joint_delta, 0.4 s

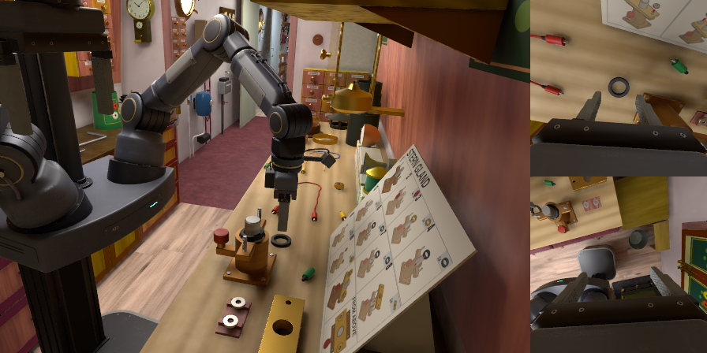R joints -37 0 -34 83 -20 98 1, 371 -314 349, 0 0 -100, 0 -100 0, 110. L joints -16 53 7 75 -27 63 52, 549 44 65, -1 0 -100, 30 -95 0, 60. Torso joints 544. Base. Camera 750 -629 453, -32 87 -38, 93 36 4

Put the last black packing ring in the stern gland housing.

R500500500500500499500500 L514529506509480465513500 B500500500
